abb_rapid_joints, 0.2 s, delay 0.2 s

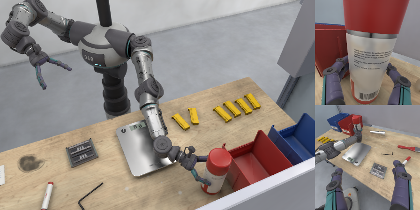R joints 141 2 44 57 15 -56 34, 402 78 272, 17 80 -57, 98 -21 0, 83, tips 0 -50 96, 8 49 97, -8 49 97. L joints 87 27 -47 17 134 44 15, 425 602 76, 11 99 -10, 99 -11 0, 59, tips 0 36 97, 8 -34 97, -8 -34 97. Torso joints 257. Camera 838 591 785, -63 -26 -73, -38 93 0
T_ROB_R: MoveAbsJ [141.1,1.9,44.4,57.1,15.3,-55.9,34.3], vmax, fine, tool0;
T_ROB_R: g_MoveTo 83.2;
T_ROB_R: Set_thumb [0.0,-49.9,96.1];
T_ROB_R: Set_index [7.6,49.0,96.9];
T_ROB_R: Set_middle [-7.6,49.0,96.9];
T_ROB_L: MoveAbsJ [87.0,26.5,-47.3,17.4,133.9,43.6,14.7], vmax, fine, tool0;
T_ROB_L: g_MoveTo 59.0;
T_ROB_L: Set_thumb [0.0,36.0,97.1];
T_ROB_L: Set_index [7.6,-34.4,97.2];
T_ROB_L: Set_middle [-7.6,-34.3,97.3];
Set_torso [256.8];

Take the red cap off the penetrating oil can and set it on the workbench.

T_ROB_R: MoveAbsJ [141.2,2.0,44.4,57.2,15.3,-55.8,34.2], vmax, fine, tool0;
T_ROB_L: MoveAbsJ [98.2,11.8,-56.0,46.0,130.5,35.0,24.9], vmax, fine, tool0;
T_ROB_L: g_MoveTo 44.2;
T_ROB_L: Set_thumb [0.0,-5.6,82.2];
T_ROB_L: Set_index [7.6,0.5,88.2];
T_ROB_L: Set_middle [-7.6,0.6,88.2];
